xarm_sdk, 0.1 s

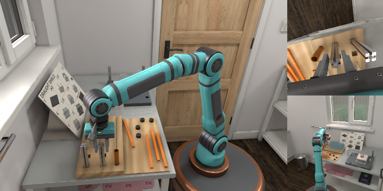R 521 573 924, 0 0 -100, 90 43 0, 34. Base. Camera 154 1159 1572, 27 -82 -50, -95 -33 2
arm.set_servo_cartesian([521.1, 572.8, 923.6, -179.9, -0.1, 115.3])
arm.set_gripper_position(260)
base.move(0.0, 0.0, 0.0)

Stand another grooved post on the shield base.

arm.set_servo_cartesian([521.7, 572.3, 923.2, -179.9, 0.0, 115.3])
arm.set_gripper_position(0)
base.move(-0.2, 0.1, 0.0)
